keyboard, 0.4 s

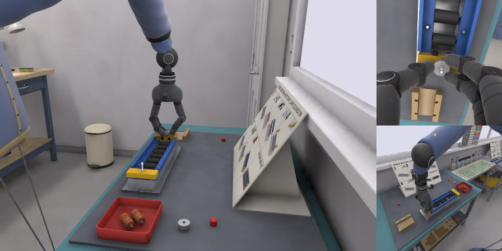R -73 352 1060, 0 100 0, -100 0 9, 15, tips 0 -19 177, 15 18 178, -15 19 178. Base. Camera 442, 0 30 95, 100 -1 0

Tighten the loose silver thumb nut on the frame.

> s2 e42 x15
